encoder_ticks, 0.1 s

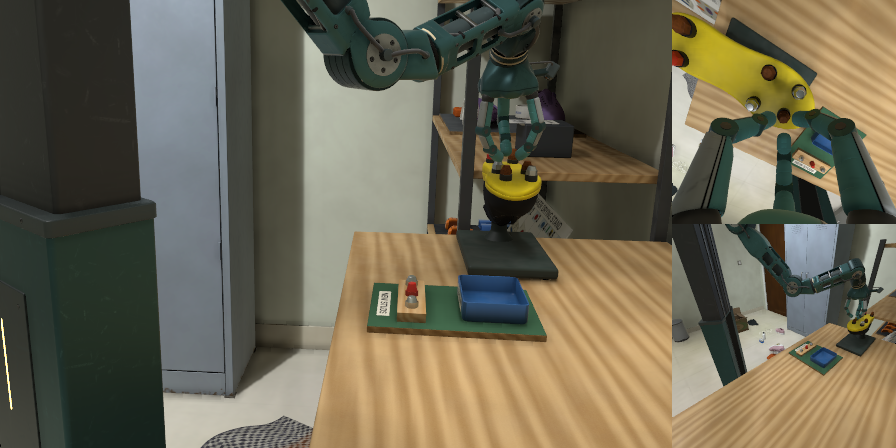R joints 18 35 77 34 -82 126, 619 -106 1032, 12 -2 -99, -77 -63 -8, 23, tips 0 -20 152, 17 10 152, -17 10 153. Torso joints 814. Base. Camera -434 -690 1207, 71 66 -25, 68 -73 1
2249,2444,2930,2430,1116,3480,23,0,-20,152,17,10,152,-17,10,153,814,0,0,2048

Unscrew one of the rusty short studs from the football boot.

2248,2435,2908,2433,1142,3463,23,0,-20,152,18,10,152,-18,10,152,814,0,0,2048
